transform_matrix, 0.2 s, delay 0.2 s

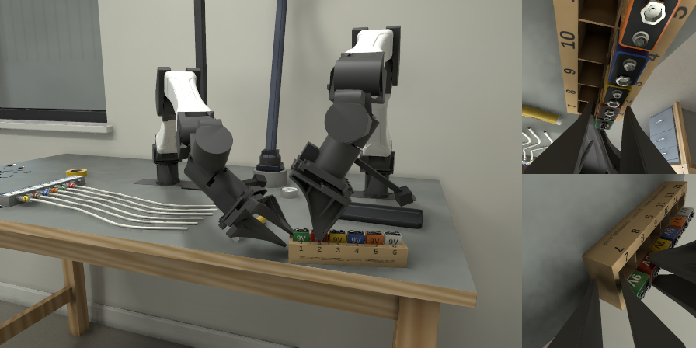R 494 133 830, 16 78 -61, -9 62 78, 22. L 506 193 851, 6 -49 -87, 99 13 0, 30. Camera 1132 240 1074, -95 -23 -21, -23 97 0
right matrix: -0.983 -0.094 0.156 0.494 0.064 0.623 0.779 0.133 -0.171 0.776 -0.607 0.830; gripper: 0.022
left matrix: -0.108 0.992 0.065 0.506 0.861 0.126 -0.493 0.193 -0.497 0.002 -0.868 0.851; gripper: 0.030

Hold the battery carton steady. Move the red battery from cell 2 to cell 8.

right matrix: -0.984 -0.098 0.150 0.494 0.059 0.616 0.786 0.135 -0.169 0.782 -0.600 0.833; gripper: 0.012
left matrix: -0.112 0.992 0.063 0.506 0.861 0.129 -0.493 0.194 -0.497 0.000 -0.868 0.847; gripper: 0.006
